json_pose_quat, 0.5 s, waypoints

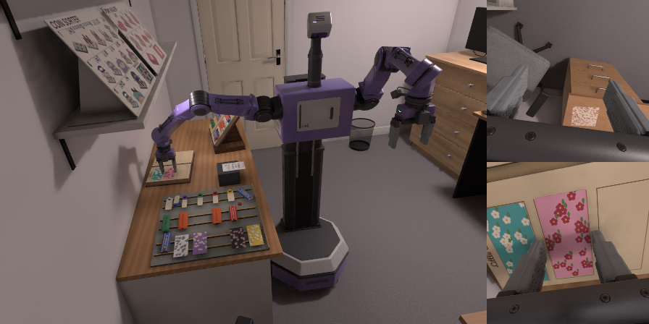R -40 -755 45, 0 0 -100, 3 100 0, 58. L 588 138 410, 0 0 -100, 0 100 0, 94. Base. Camera 1396 -439 884, -86 5 -51, 11 99 -8
{"right": {"position": [-0.040, -0.755, 0.045], "rotation": [0.000, -0.014, -1.000, 0.001], "gripper": 0.058}, "left": {"position": [0.588, 0.138, 0.410], "rotation": [0.000, 0.000, 1.000, 0.000], "gripper": 0.094}, "base": [0.000, 0.000, 0.000]}

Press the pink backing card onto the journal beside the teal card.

{"right": {"position": [-0.040, -0.755, 0.039], "rotation": [0.000, -0.010, -1.000, 0.002], "gripper": 0.036}, "left": {"position": [0.589, 0.139, 0.410]}}
